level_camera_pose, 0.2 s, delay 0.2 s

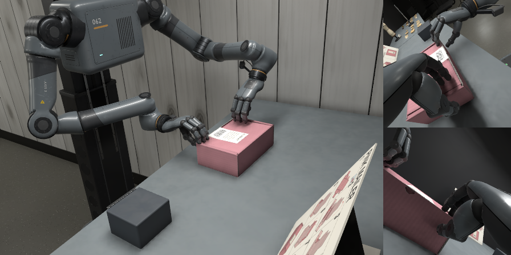R -15 554 1059, 61 63 -48, 50 -77 -39, 26, tips 17 25 124, 25 68 124, 6 69 125, -15 69 121. L 142 534 1200, -9 100 3, 61 3 79, 47, tips 17 -15 124, 26 -78 125, 6 -78 124, -15 -79 121. Base. Camera 627, -4 43 90, 100 8 0
R496638515561563452550423461026t500500500i500500500m500500500r500500500 L535633550491600503561503579047t500500500i500500500m500500500r500500500 B500500500

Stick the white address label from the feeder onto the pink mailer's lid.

R497638515559567455553426458031t500497500i500503500m500502500r502480492 L536636550491599506561501580046t500500499m500500502
